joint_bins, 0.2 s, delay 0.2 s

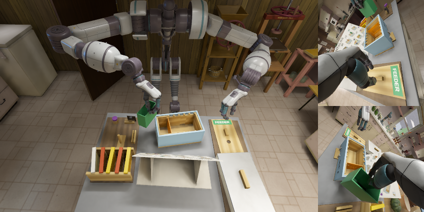R joints 114 58 -100 127 65 -48 7, 613 -113 255, 29 -13 -95, 40 92 0, 0, tips 23 50 153, 30 69 153, 5 66 153. L joints 25 72 -13 122 77 -55 -34, 567 364 151, 22 14 -97, -47 88 2, 31, tips 21 -32 153, 30 -84 155, 6 -84 154. Torso joints 503. Base. Camera 1238 -70 954, -68 0 -73, 1 100 0

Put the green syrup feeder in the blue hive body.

128 118 128 119 152 134 92 0 128 128 128 128 128 128 128 128 128 128 128 128 128 128 128 128 66 128 128 128 128 128 128 128 128 128 128 128 128 128
